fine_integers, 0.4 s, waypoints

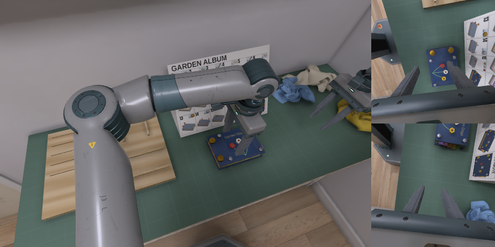R 469 -465 939, 0 26 -97, 100 0 0, 50. L 479 -112 969, 0 0 -100, 100 -1 0, 80. Base. Camera 223 143 1522, 54 -19 -82, -32 -95 1
46926,-46519,93890,-20808,-20828,-2713,4983,47905,-11151,96868,-22313,-22079,21,8035,0,0,0

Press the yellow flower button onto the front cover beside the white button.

done
